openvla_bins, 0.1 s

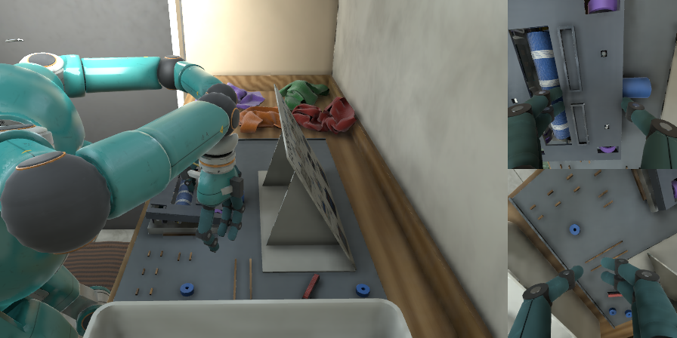R -60 124 750, 0 88 48, 48 -42 77, 25, tips 0 -22 145, 12 20 146, -12 20 146. L -107 46 1039, -14 86 49, 98 18 -3, 81, tips 0 49 146, 12 -50 147, -12 -47 147. Base. Camera 606, 0 -87 -49

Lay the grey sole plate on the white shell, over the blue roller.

128 128 128 128 128 128 50 128 128 128 128 128 128 128 128 128 128 128 128 128 128 128 166 128 130 128 128 126 127 128 126 127 128 128 128
